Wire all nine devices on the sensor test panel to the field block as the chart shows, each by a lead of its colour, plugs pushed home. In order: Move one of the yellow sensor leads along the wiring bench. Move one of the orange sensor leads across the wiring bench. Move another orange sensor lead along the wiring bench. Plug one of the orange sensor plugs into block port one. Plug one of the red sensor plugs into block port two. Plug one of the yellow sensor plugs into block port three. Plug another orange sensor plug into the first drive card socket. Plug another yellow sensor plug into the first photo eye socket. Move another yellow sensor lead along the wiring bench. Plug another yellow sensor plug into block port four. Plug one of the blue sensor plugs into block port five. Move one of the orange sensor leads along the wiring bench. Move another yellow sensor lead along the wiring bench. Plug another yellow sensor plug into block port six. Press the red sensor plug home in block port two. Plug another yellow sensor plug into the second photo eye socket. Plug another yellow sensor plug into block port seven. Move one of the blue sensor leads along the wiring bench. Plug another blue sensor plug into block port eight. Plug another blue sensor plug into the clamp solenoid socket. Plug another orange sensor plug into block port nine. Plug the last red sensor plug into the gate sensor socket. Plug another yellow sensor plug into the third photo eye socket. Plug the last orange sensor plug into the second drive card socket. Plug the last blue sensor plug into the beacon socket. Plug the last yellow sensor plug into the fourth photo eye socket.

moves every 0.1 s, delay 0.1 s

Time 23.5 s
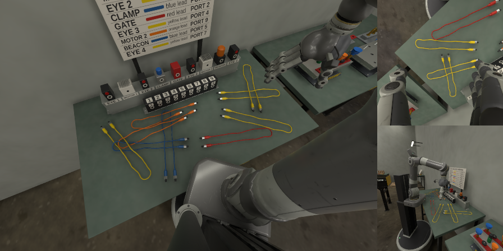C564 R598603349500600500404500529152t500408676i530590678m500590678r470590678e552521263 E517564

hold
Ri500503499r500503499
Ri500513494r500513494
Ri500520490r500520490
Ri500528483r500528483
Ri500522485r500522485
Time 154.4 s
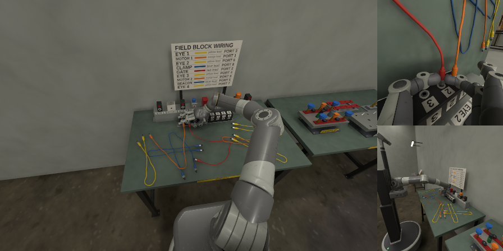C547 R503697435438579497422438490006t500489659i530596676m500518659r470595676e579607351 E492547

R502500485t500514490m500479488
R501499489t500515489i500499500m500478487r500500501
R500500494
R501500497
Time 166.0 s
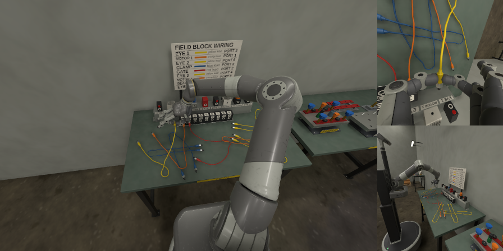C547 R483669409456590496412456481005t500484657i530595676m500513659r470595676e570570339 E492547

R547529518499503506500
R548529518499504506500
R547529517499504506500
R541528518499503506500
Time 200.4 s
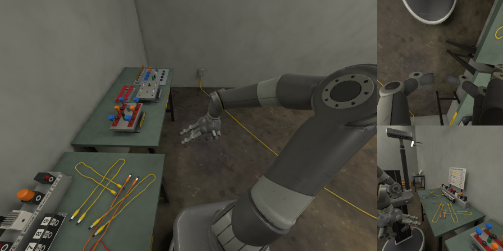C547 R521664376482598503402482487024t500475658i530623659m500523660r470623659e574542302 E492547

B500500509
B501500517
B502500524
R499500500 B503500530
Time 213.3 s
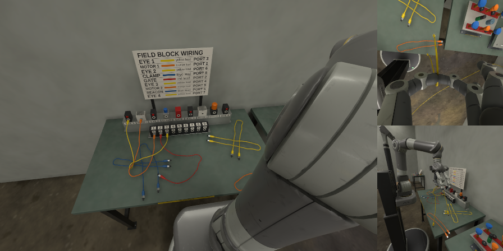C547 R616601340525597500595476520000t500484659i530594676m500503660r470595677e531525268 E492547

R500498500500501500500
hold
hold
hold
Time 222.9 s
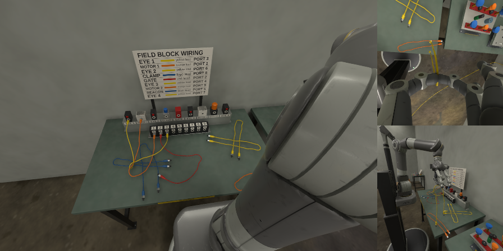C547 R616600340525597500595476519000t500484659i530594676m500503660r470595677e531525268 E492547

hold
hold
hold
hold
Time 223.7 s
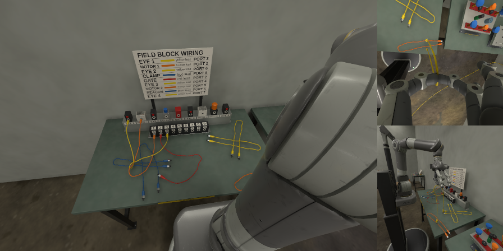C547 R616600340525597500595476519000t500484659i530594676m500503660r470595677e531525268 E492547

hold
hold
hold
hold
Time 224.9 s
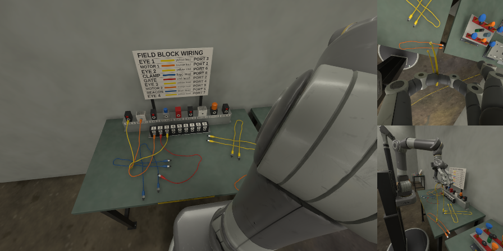C547 R611597344524597505588476541000t500484659i530594676m500503660r470595677e528525267 E492547

R480497514500477500500
R478497515500476500500
R478498514500477500500
R479500514501478500500
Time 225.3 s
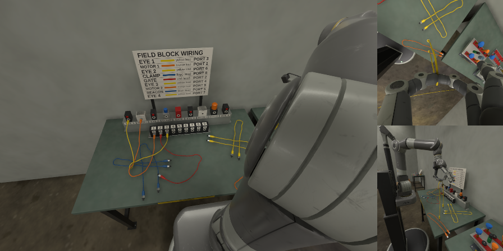C547 R601595351521597513568476569000t500484659i530594676m500503660r470595677e525526265 E492547

R481501513501481501500
R483502510500484501500
R487506506500490501500
R488510502
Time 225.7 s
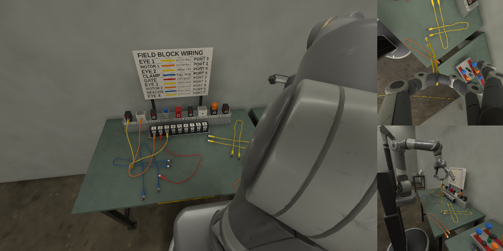C547 R593596356516597518547476585000t500484659i530594676m500503660r470595677e524526263 E492547

R482518501500499500500
R475526501500498500500
R471532501e488502496
R468535501499498501500
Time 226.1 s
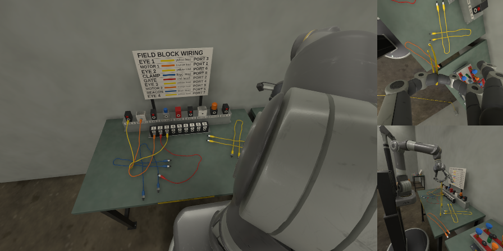C547 R586604357516597519545476586000t500484659i530594676m500503660r470595677e522526262 E492547

R467536500499498501500
R467535501500497500500
R467535501500497500500
R467535501499498501500
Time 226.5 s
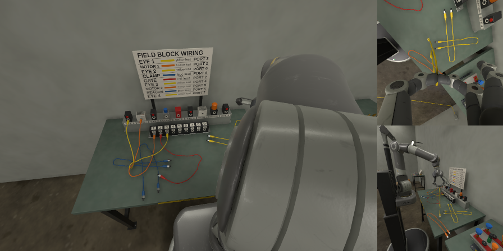C547 R569622358515597518541477588000t500484659i530594676m500503660r470595677e518527260 E492547

R467536501499498501500
R468536501500497501500
R467536500500497501500
R467536500500498501500
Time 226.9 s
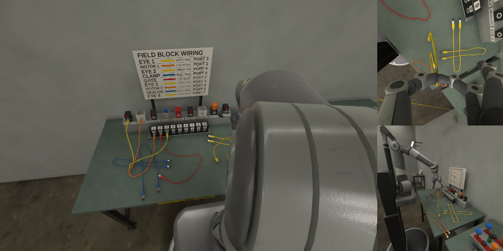C547 R555639358513598517538479590000t500484659i530594676m500503660r470595677e521526263 E492547

R468535501500497501500
R468535501500497501500
R467536501500498501500
R467536501500498500500
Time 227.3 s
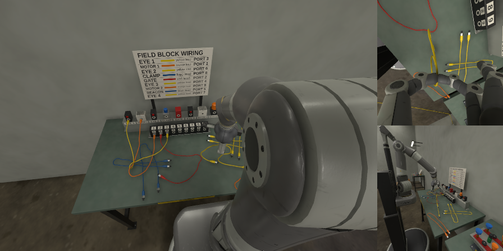C547 R542653358512598517535480591000t500484659i530594676m500503660r470595677e526525268 E492547

R467535502500497500500
R467536502500497501500
R468535501499497501500e530513549
R469533501e520516549
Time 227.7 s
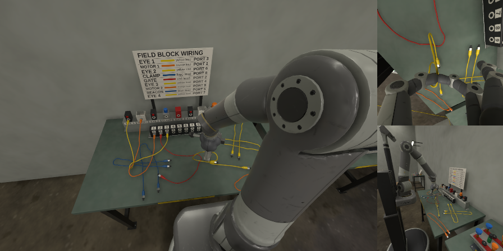C547 R525671359511598516531481593000t500484659i530594676m500503660r470595677e543529291 E492547

R469534501500498501500
R468535501500497501500
R469534501500498501500
R472531501500498501500
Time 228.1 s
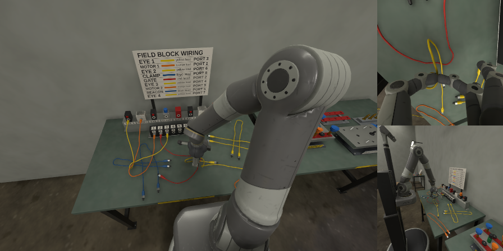C547 R511686360510598515528483594000t500484659i530594676m500503660r470595677e543538313 E492547

R477527500499498502500
R482524500499499503500
R487520501499500503500e497515522
R489517501499500503500t500517489
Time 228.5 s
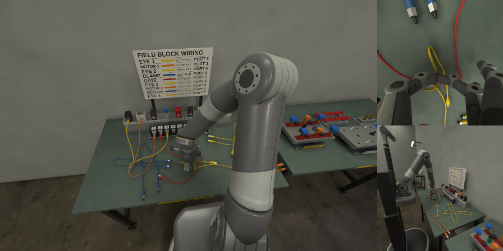C547 R501698360507599513527485595000t500484659i530594676m500503660r470595677e539546326 E492547

R492512501499500503500
R495508500
R498504500500499501500
hold
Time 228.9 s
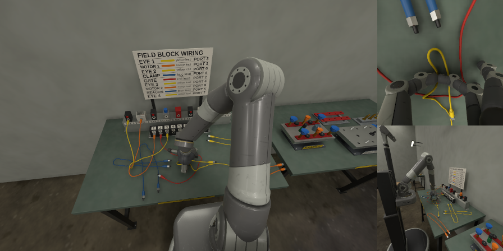C547 R498704360504599512527488595000t500484659i530594676m500503660r470595677e539549330 E492547

hold
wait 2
R500500500
Rt500512492i500506498m500485488r500504498
Rt500502496i500518490m500502496r500518490
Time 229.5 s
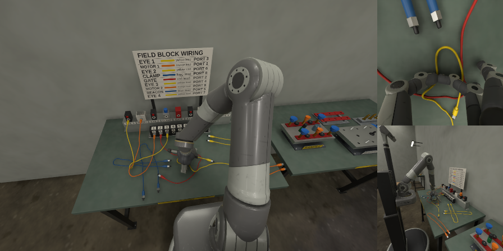C547 R498704360503599512526488596000t500484659i530594676m500503660r470595677e539549329 E492547

Rt500493500i500523486m500517500
Rt500490500i500521486m500519501r500524483
Rt500490500i500515489m500517502r500514490
Rt500494500m500508501r500511491
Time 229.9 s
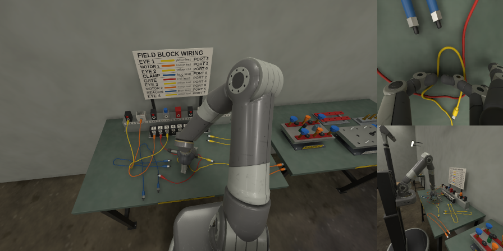C547 R498704360503599512526488596016t500479658i530619662m500518660r470618663e539549329 E492547

Rm500502500
hold
Rt500500501
Rt500501500
R500494500
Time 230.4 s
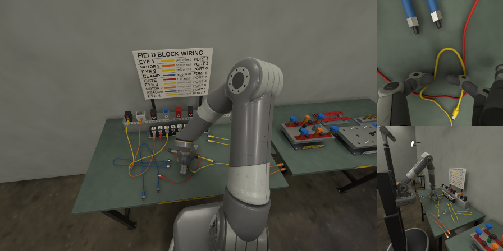C547 R498704360503599512526488596025t500475658i530624657m500523660r470624657e539549329 E492547

R501486500
R505473501500501500500
R510461502500502500500
R518455503499503499500
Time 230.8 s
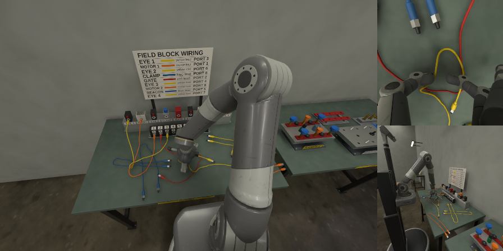C547 R499695360504599512527487595024t500475658i530624657m500523660r470625657e543542319 E492547

R527456505499504499500e522479459
R537468508499505499500e520486466
R546483509499507498500e516493478
R546502510498507498500
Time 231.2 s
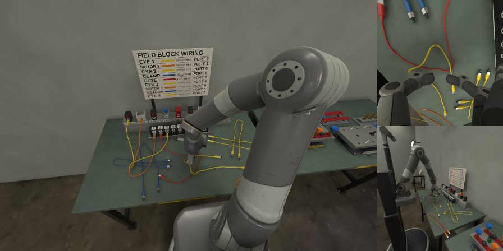C547 R513678363506599512533487593024t500476658i530624657m500523660r470625657e551535305 E492547

R544517509498507498500
R533521507499505498500
R521517504500503498500
R509510501
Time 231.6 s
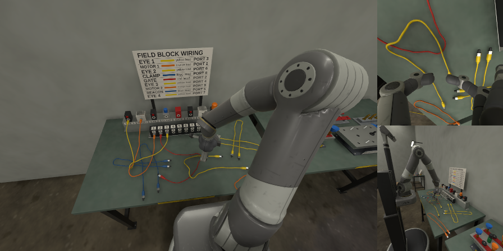C547 R530685366509599508542489590024t500476658i530624657m500523660r470625657e556538309 E492547

hold
hold
hold
R503493501500498500500
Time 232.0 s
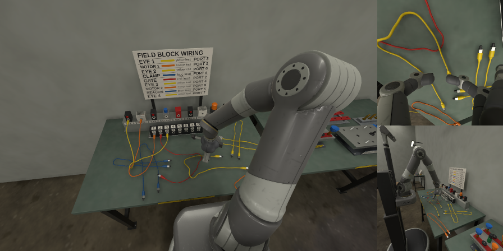C547 R531686366510599509542488590024t500476658i530624657m500523660r470625657e556539310 E492547

R507485504500495500500
R515481507500489500500
R522483510500484500500
R525498512500482500500
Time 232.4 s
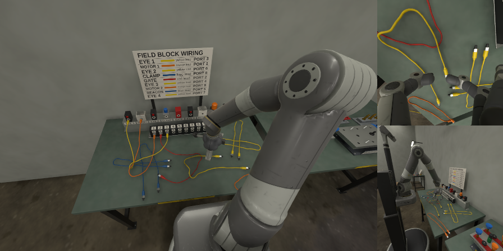C547 R536680368509599510530488595024t500476658i530624657m500523660r470625657e560536303 E492547

R524513512500483500500e525512508
R517519509500488500500
R510517505500493500500
R503509501
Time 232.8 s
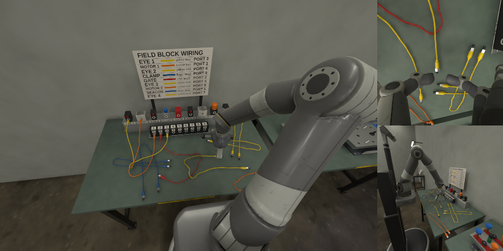C547 R545685373506599511509488599024t500476658i530624657m500523660r470625657e568541307 E492547

hold
R500500500501500500500
hold
hold
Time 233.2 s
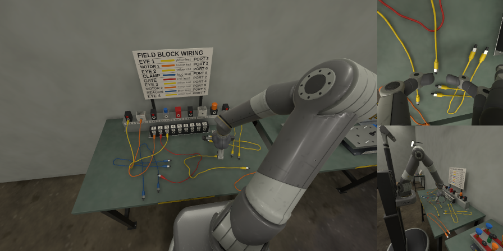C547 R545687373506599512507488599024t500476658i530624657m500523660r470625657e568542308 E492547

R500505500
R500512499
R500521499
R500526499
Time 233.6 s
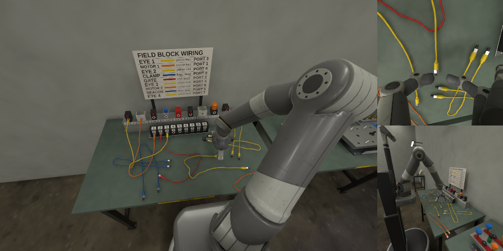C547 R545690373506599512507488599024t500476658i530624657m500523660r470625657e568544312 E492547

R500526499
R500523499e500512518
R501517499
R501511499
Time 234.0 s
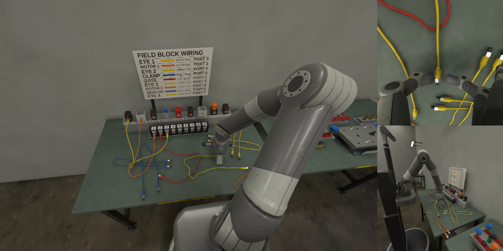C547 R545702372506599512507488599024t500476658i530624657m500523660r470625657e568549320 E492547

R500506500
R500504500
hold
Rt500499501
